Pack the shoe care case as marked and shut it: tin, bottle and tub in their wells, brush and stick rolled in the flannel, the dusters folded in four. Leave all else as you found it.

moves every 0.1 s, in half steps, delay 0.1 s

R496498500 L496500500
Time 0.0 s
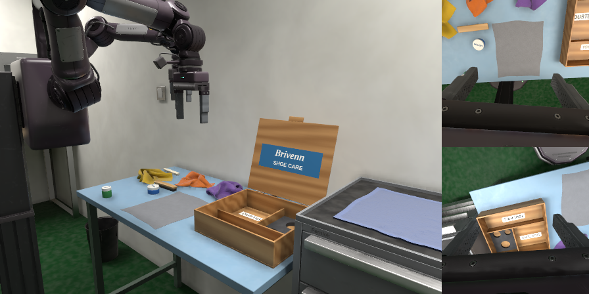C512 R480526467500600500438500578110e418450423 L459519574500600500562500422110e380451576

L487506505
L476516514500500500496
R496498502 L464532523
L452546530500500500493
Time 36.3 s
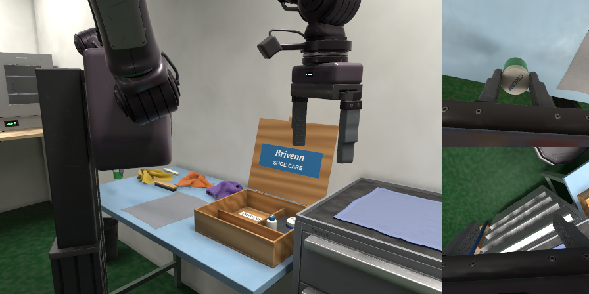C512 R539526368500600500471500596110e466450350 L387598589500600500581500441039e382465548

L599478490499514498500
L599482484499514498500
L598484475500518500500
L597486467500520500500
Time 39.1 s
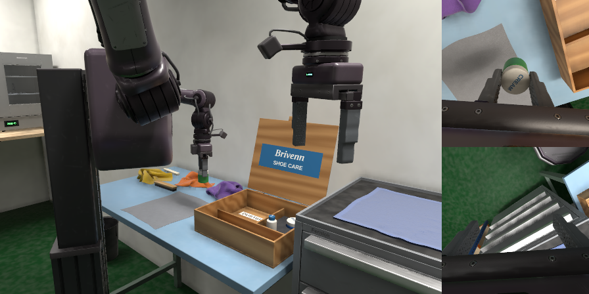C512 R539526368500600500471500596110e465450349 L483589547500600500531500405039e421507583

L510498492500502500500e523500504
L516500485500504500500e534502504
L541500464502508499500e575504504
L569500442500510500500e617498500
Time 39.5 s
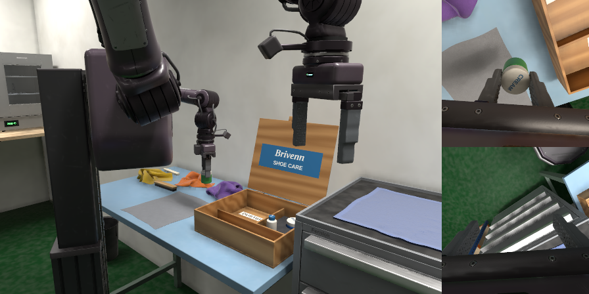C512 R539525368500600500471500596110e465450349 L489590542500600500527500404039e432507584

L582500432500512500500e636482488
Re501500502 L582500432500512500500e628468476
L578500432499512498500e621458462
L576500432499512498500e612458452
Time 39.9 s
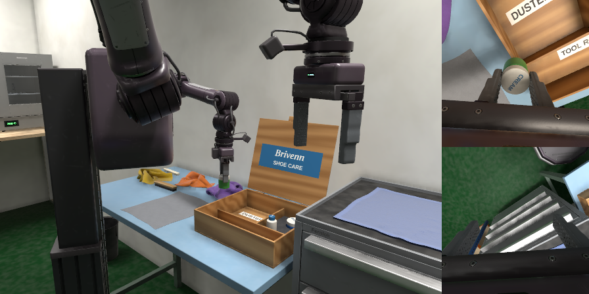C512 R539526368500600500470500596110e465450350 L508590527500600500518500402039e461501579

L576500432499512498500e606472442
L575502431499512498500e596476438
L575504431499512498500e591480426
L576506432500512500500e579492429
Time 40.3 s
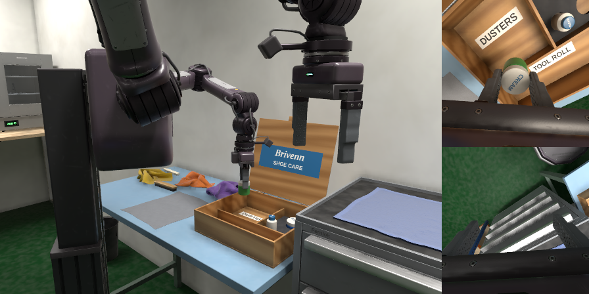C512 R539526368500600500471500596110e465450350 L525591512500600501509501400039e483495565

L576506432500510500500e570504428
L575506431499508498500e566510419
L574514431e559516418
L571522435499502498500e553522412
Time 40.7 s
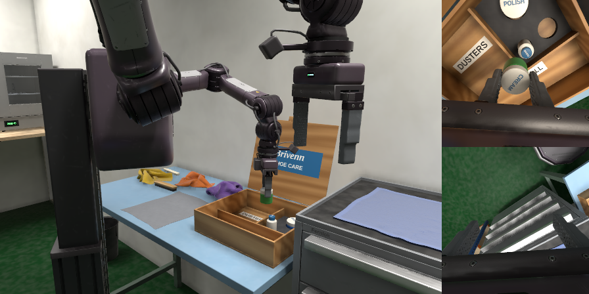C512 R539526368500600500471500596110e465450349 L543593497500600501503501400039e498497548

L564538440e545530413
L553552450
L533564469
L513570488
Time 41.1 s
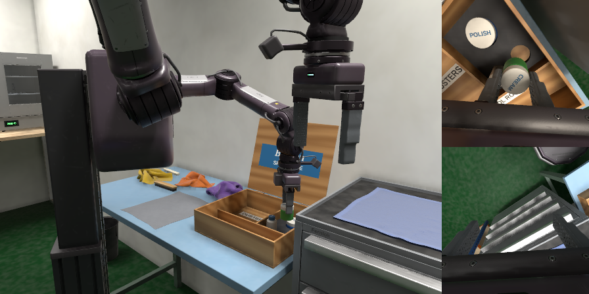C512 R539526368500600500471500596110e465450350 L555603486500600500503500400039e504502534

L500558500
L497536503
L496516502
L498504501
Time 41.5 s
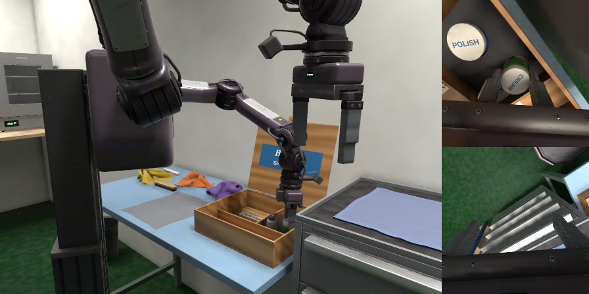C512 R539526368500600500470500596110e465450350 L556614485500600500503500400039e506510529

hold
L496498502
hold
L496498502
L496502500
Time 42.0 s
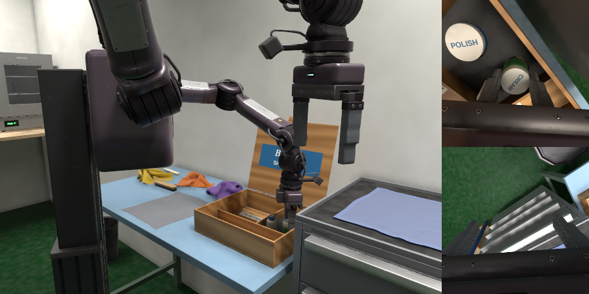C512 R539526368500600500471500596110e465450350 L556614485500600500503500400039e506511529

L495504498
L495506498
L496508500
L497508499
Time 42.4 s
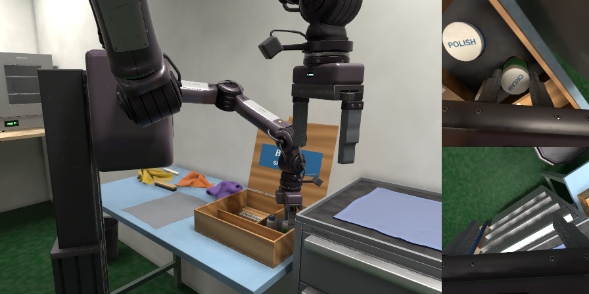C512 R539526368500600500471500596110e465450350 L555615484500600500503500400039e506511528

L498508501
L496510502
L496510502
L496508502
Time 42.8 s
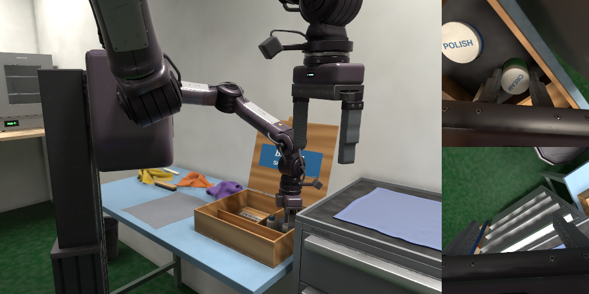C512 R539526368500600500471500596110e465450350 L555618484500600500503500400039e506513527

L496508502
L498506501
L498504501
L496498502
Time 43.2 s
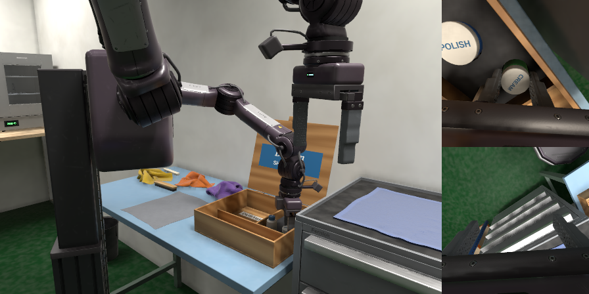C512 R539526368500600500471500596110e465450350 L555620484500600500503500400039e506514527

hold
hold
hold
hold
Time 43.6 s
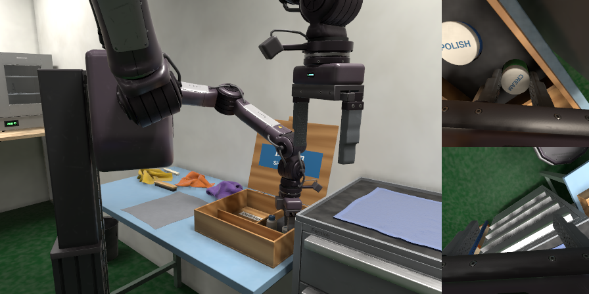C512 R539526368500600500471500596110e465450350 L555620484500600500503500400039e506514527

hold
L498498501498500501510
L498498501498500501509
L498498501500500500500
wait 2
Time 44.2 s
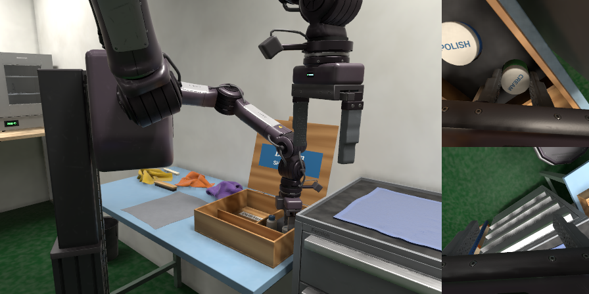C512 R539526368500600500471500596110e465450350 L555620484500600500503500400041e506514527

hold
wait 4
L494498502
hold
hold
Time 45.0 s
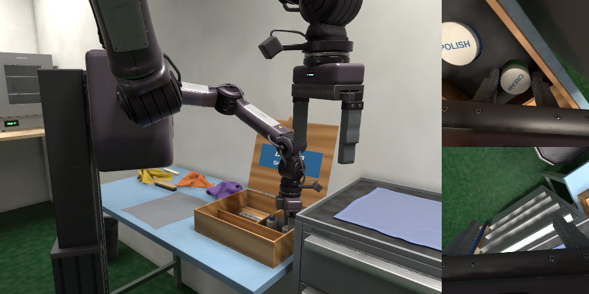C512 R539526368500600500471500596110e465450350 L555620484500600500503500400048e506514527

hold
L497480503
L499458503
L499438503500504500500
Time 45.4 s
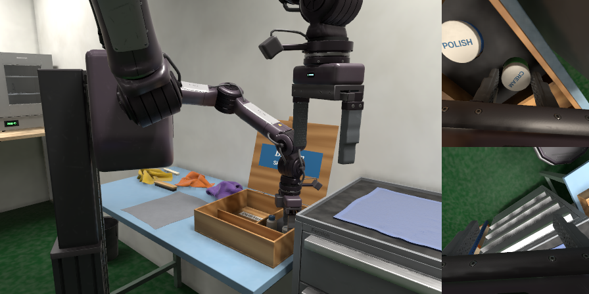C512 R539526368500600500471500596110e465450350 L555615484500600500503500400048e506512529

L494428502502508499500
L491428504502518499500
L483438507500528500500e495454519
L472446511498534501500e490452523
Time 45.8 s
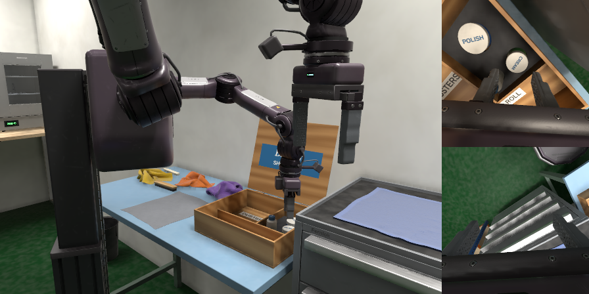C512 R539526368500600500471500596110e465450350 L553600485501600500489501401048e505502533

L465454514501534502500e487462531
L461464516500530500500e486476529
L461478516500526500500e486478525
L467488514501520502500e490484517
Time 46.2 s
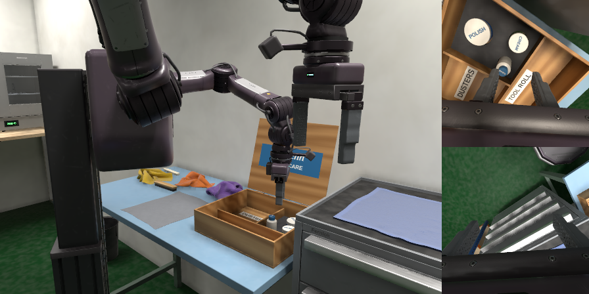C512 R539526368500600500470500596110e465450350 L546593488501600500466501406048e501495540

L478494509499514503500
L487498505498508501500
hold
hold
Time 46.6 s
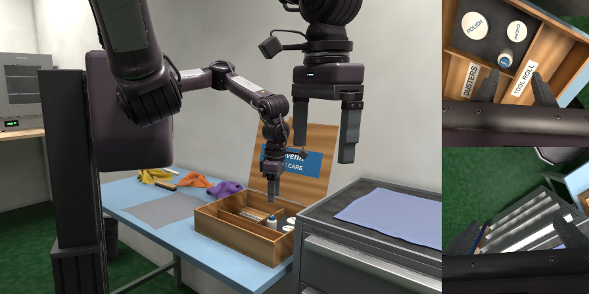C512 R539526368500600500471500596110e465450350 L543592489500600500460500409048e500494543

hold
B500506506
B498517517
B497529530
B496540540
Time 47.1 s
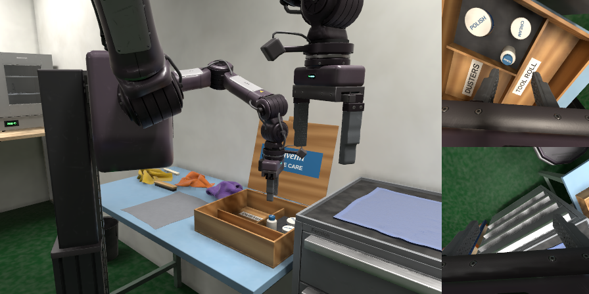C512 R541527374500600501467499595110e467450358 L540592496500600500463500407048e492494553

B494549549
B493556556
B492560561
B492562563
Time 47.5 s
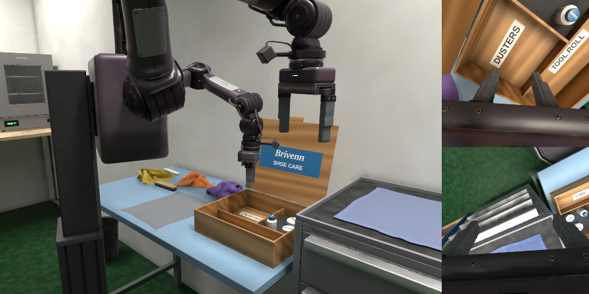C512 R541526410500600500455500589110e471450379 L524592530500600500476500403048e472494575

B491561563
L497498497 B491559561
B492556557
B494550551
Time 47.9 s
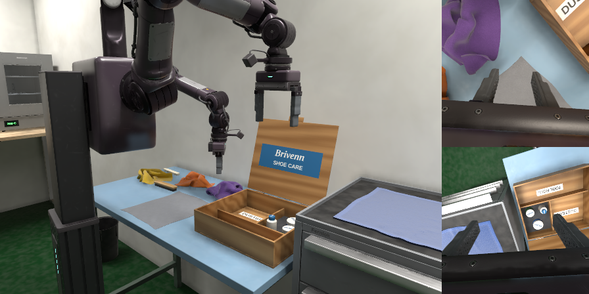C512 R533526461500600500437500577110e470450419 L491592574500600500497500400048e426494610

B496541542
B497530532
B498519520
B499508508
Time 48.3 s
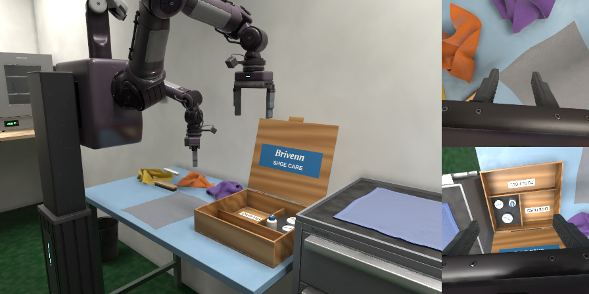C512 R524525487500600500428500570110e468450435 L469592595501600499509499400048e407494621

hold
hold
hold
hold
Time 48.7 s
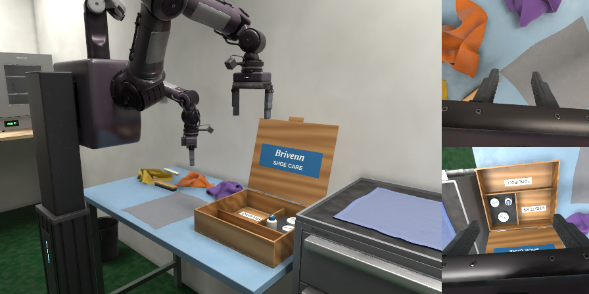C512 R524526488500600500427499569110e468450437 L468592596500600500510500400048e404494622

hold
hold
hold
hold
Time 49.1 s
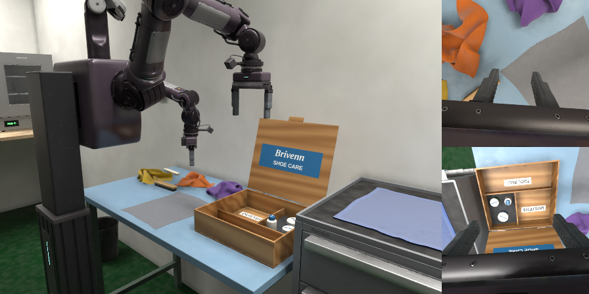C512 R523526490500600500427500569110e468450437 L467592597500600500510500401048e403494622

L489498515500504500500
L478500535500510500500
L468500554500516500500
L461500568500520500500
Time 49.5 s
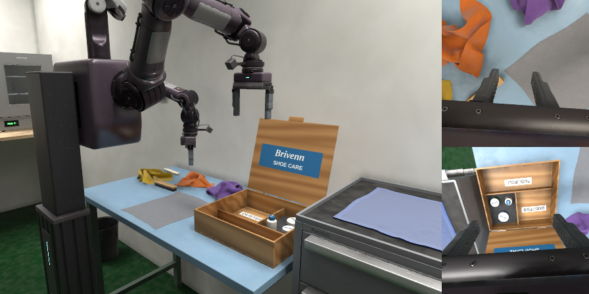C512 R524526489500600500427500569110e468450437 L465592600500600500506500400048e401493624

L457500576500522500500
L455502581500524500497e454488519
L456502583500526500500e455486516
L457504585500526500500e460492514
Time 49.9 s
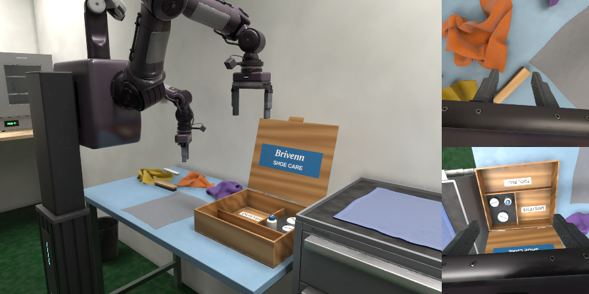C512 R523526489500600500427500569110e468450437 L456592617500600500489500401048e390491629

L457506585502526499500e463492511
L457506586502526499495e465498510
L459506586500526500500e466514512
L459508586500528500500e474522511
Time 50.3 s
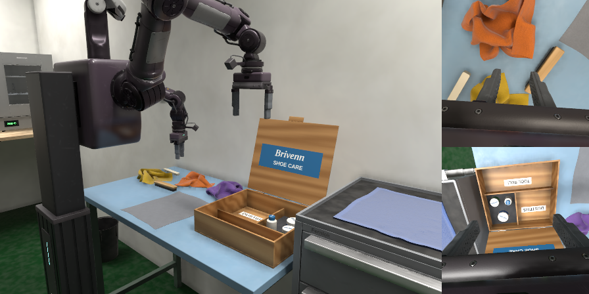C512 R523526489500600500427500569110e468450437 L446594638500600500467500406042e379491632

L458512584502528499500e478524509
L461514585502526499500e483522507
L464522582500526500500e491530506
L467534578500526500497e505534502
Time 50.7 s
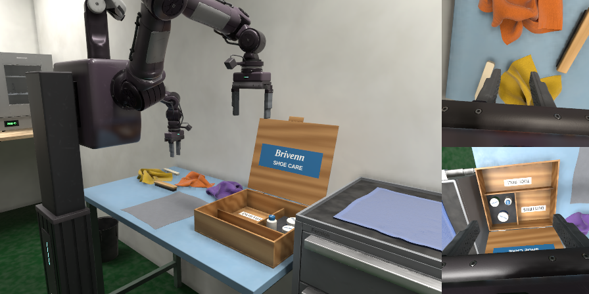C512 R523526489500600500427500569110e468450437 L438597657500600500448500414042e374496634

L470546575502524499500e515540500
L473550571502522499500e523544499
L476548564502520499497e531542496
L480544551500518500500e535546490
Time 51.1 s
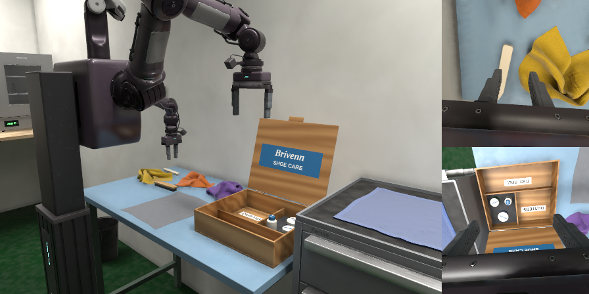C512 R523526489500600500427500569110e468450437 L431607674500600500434500425039e378505634

L487532538502512499500e529540491
L490522523502508499500e523532493
L494510511
hold
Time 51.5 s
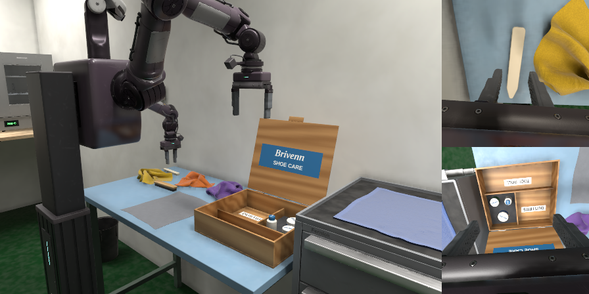C512 R523526489500600500427500569110e468450437 L429614682500600500428500431039e382511632

hold
hold
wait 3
L498498496
hold
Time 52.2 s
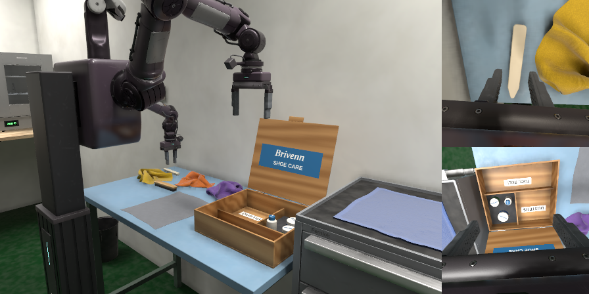C512 R523526489500600500427500569110e468450437 L429614682500600500428500431039e382511632

hold
hold
L495524498500502500497
L493550499
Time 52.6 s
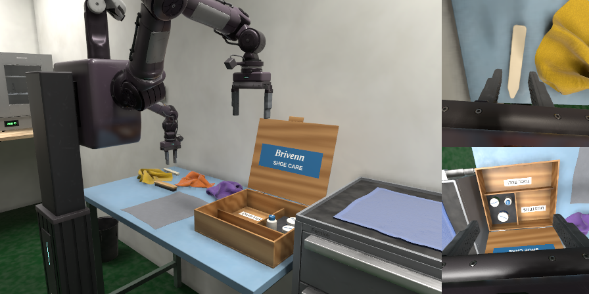C512 R523526489500600500427500569110e468450437 L429616682500600500427500431039e383513632

L494560500
L496552502
L497530499
L497508497
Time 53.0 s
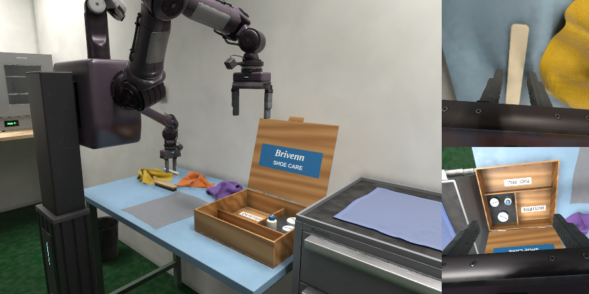C512 R523526490500600500427500569110e468450437 L428627682500600500427500432036e387520629

hold
hold
hold
hold
L497498499500500500493
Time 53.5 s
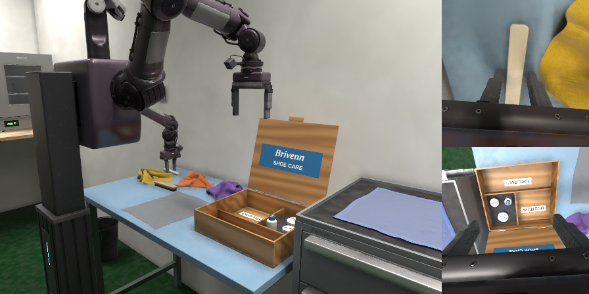C512 R523526489500600500427500569110e468450437 L428628682500600500427500432036e387521629

hold
hold
hold
L497498497500500500493
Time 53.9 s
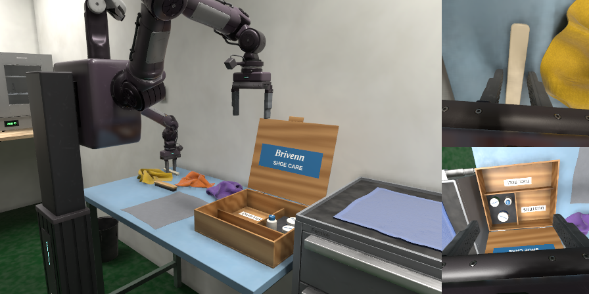C512 R523526489500600500427500569110e468450437 L428628682500600500427500432032e387521629

L498498496500500500493
L498498496500500500493
hold
L497498497
L497498497500500500493
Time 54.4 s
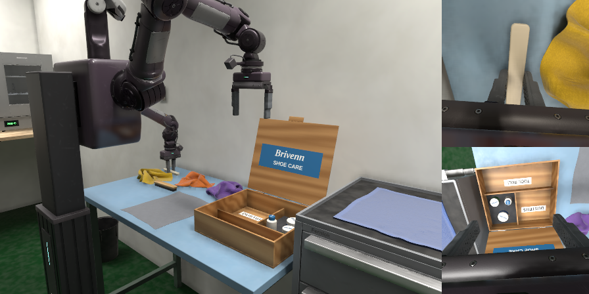C512 R523526489500600500427500569110e468450437 L428628682500600500427500432023e388521629

L497498497500500500504
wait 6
L498480496
L500458494
L501438487
L504428472500502500500
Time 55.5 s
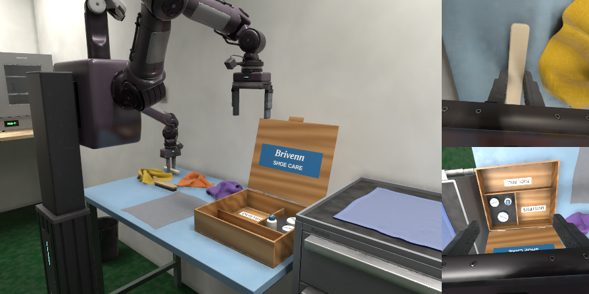C512 R523526489500600500427500569110e468450437 L428622682500600500427500432022e383515632

L510432451
L515442431500500500500e465454510
L519454419e473462507
L520464412
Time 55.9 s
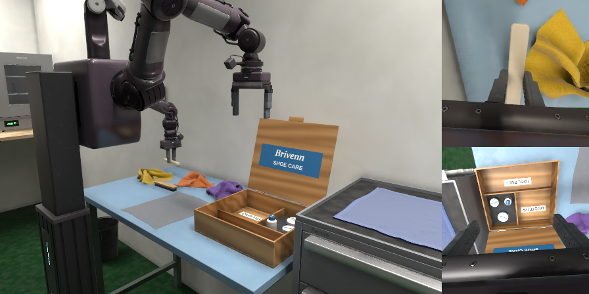C512 R523526489500600500427500569110e468450437 L431609672500600501427501432022e375506634

L519472408
L519478408
L516486407
L516492405
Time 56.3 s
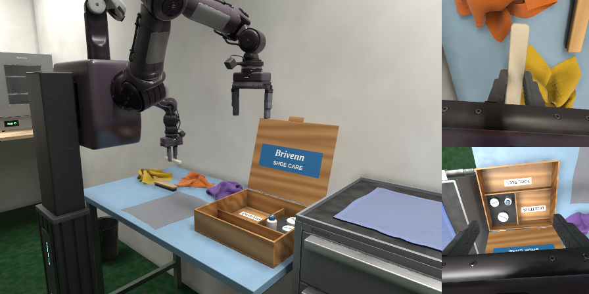C512 R523526489500600500427500569110e468451437 L436603652500600501427501432022e371502635

L513500404
L514504406500498500500e519502499
L512504407499496498500e523500497
L508506404
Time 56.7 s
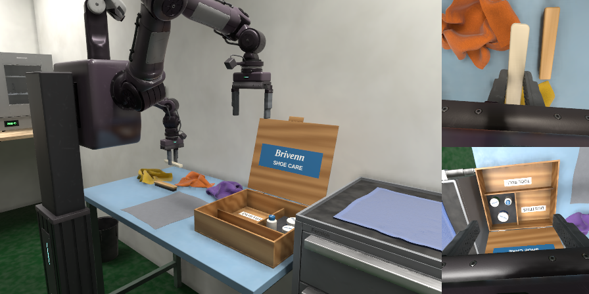C512 R523526489500600500427500569110e468450437 L440602629500600501427501431022e373502634

L508508404498498501500
L509510406
L507510406500498500500
L505512405
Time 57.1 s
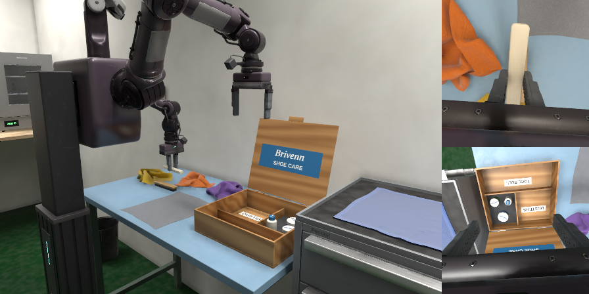C512 R523526489500600500427500569110e468450437 L442604610500600500428500430022e379505633

R496498500 L507514406499498498500
L508516408497496499500e557520477
L508520408
L510524407500498500500
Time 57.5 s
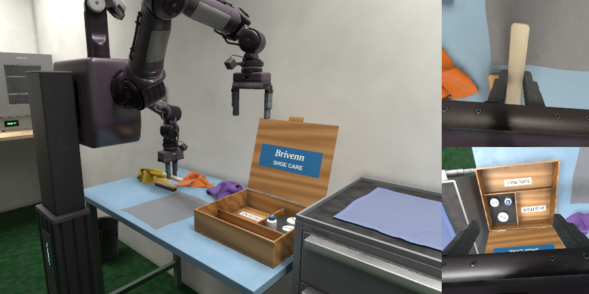C512 R523526489500600500427500569110e468450437 L445608587500600500430500428022e394511628

L512532413
L512542422
L508548434
L507548448
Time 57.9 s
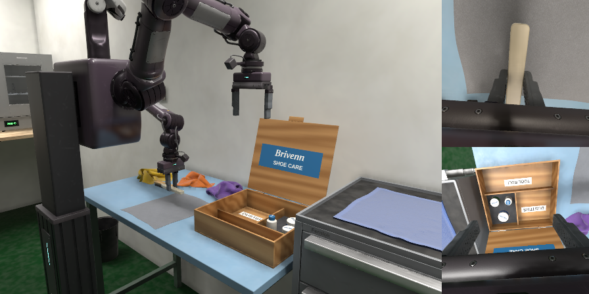C512 R523526489500600500427500569110e468450437 L447615570500600500431500428022e404517621

L505538464
L501526476
L501512487
hold
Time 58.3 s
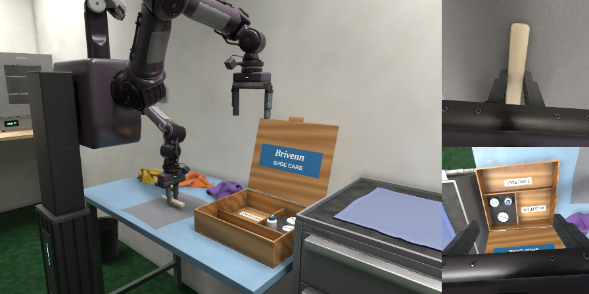C512 R523526489500600500427500569110e468450437 L449625561500600500431500428022e410525615

hold
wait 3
L497498503
hold
hold
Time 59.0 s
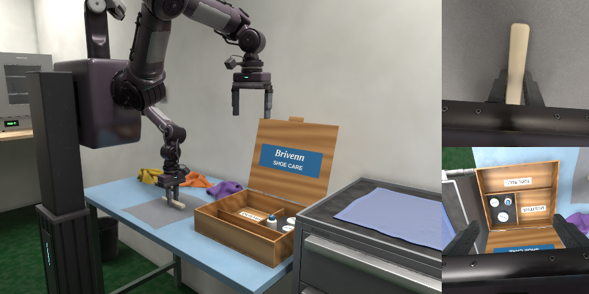C512 R523526489500600500427500569110e468450437 L449625561500600500431500428022e410524615

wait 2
L497500499
L497504499e507498495
L500506500
L500506500
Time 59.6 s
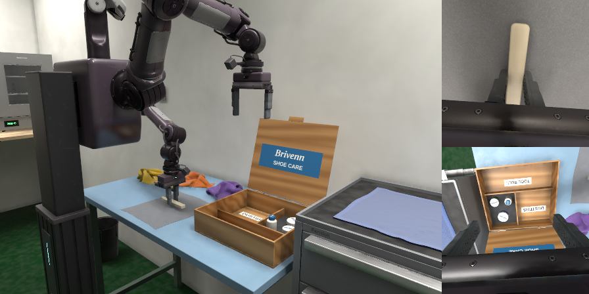C512 R523526489500600500427500569110e468450437 L449625561500600500431500428022e410524615

L498506501
L498508501500498500500
L500508500
L500506500
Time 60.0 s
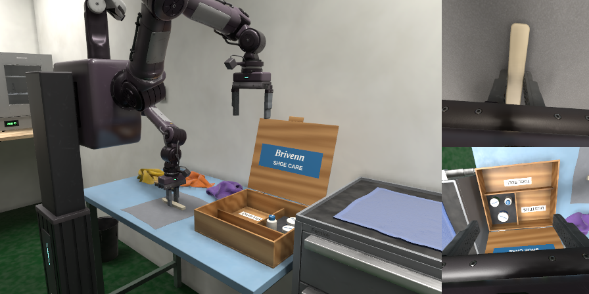C512 R523526489500600500427500569110e468450437 L450627561500600500431500427022e410525614

hold
L497498499
hold
L498500501
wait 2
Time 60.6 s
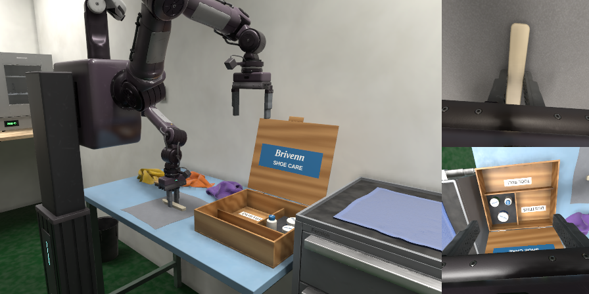C512 R523526489500600500427500569110e468450437 L450628561500600500431500427022e410526614

hold
L498500501500500500514
hold
hold
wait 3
